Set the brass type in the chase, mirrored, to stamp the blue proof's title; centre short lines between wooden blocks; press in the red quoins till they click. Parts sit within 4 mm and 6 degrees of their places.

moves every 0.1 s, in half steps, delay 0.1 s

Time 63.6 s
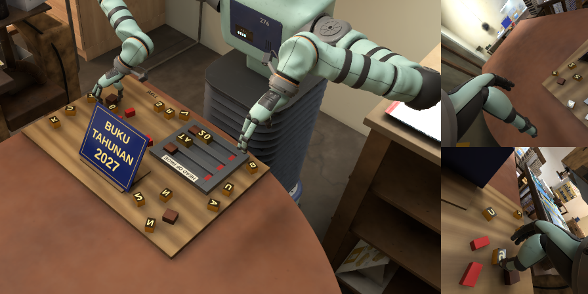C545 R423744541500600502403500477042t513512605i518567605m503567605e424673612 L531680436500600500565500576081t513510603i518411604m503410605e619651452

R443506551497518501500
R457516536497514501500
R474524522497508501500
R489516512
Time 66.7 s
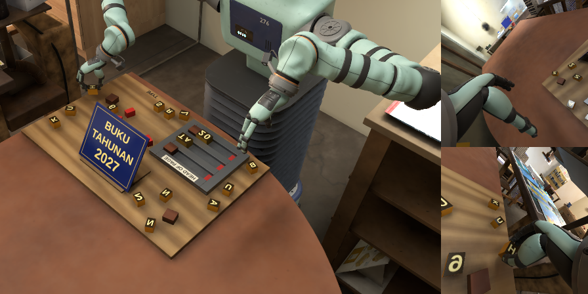C545 R418741546500600500401500484025t513521604i517559605m503559605e426670617 L531680436500600500565500576081t513510603i518411604m503410605e619651452

R583496450500480496500e487526445
R592498445501476498500e487534431
R595496443501476498500
R595498443502476496500
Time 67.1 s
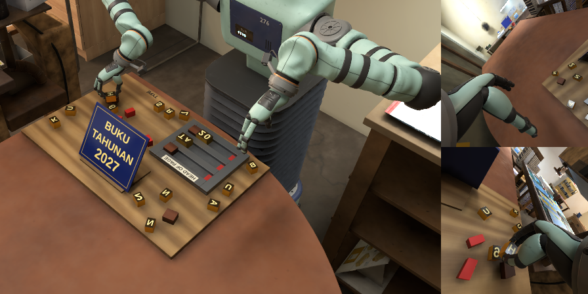C545 R439741533502600501406503466025t513521604i517559605m503559605e423676603 L531680436500600500565500576081t513510603i518411604m503410605e619651452

R596496441500476496500
R596496441500476496500
R595498443502476496500
R595498443502478496500
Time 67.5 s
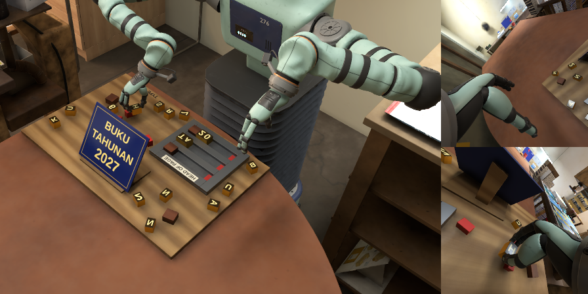C545 R457741521504600503413505451025t513521604i517559605m503559605e425684582 L531680436500600500565500576081t513510603i518411604m503410605e619651452

R595496443500478496500
R595494443500476496500
R595496443502476496500
R593498446502476496500
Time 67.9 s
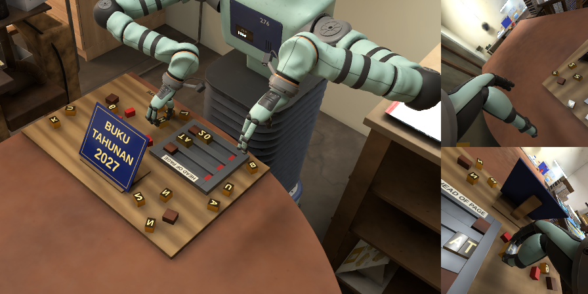C545 R479741508506600506423508436025t513521604i517559605m503559605e434688560 L531680436500600500565500576081t513510603i518411604m503410605e619651452

R581496453500480496500
R567496461499484497500
R547504473501488498500
R527512485499492497500
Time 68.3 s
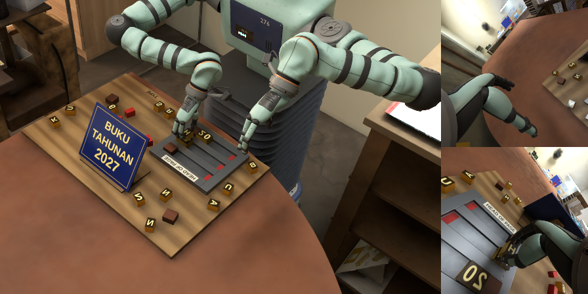C545 R497742498506599508434510426025t513521604i517559605m503559605e444691547 L531680436500600500565500576081t513510603i518411604m503410605e619651452

R512520495
R504524500
R501516503500500500500
hold
